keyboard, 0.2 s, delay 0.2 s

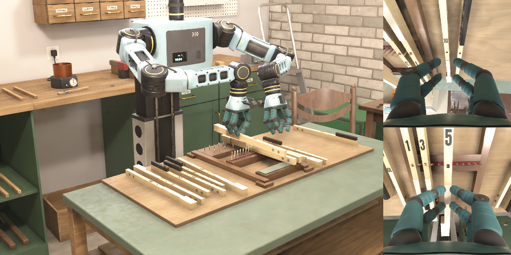R 155 533 1724, -3 100 -2, -78 -3 -62, 6, tips 19 -10 130, 19 12 131, -19 12 130, -19 -10 130. L 321 544 1772, 16 93 -33, 81 6 58, 22, tips 19 19 131, 19 -19 131, -19 -19 131, -19 19 131. Base. Camera 652, -1 29 96, 100 2 0

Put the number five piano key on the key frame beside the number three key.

R> d1 f2 x6
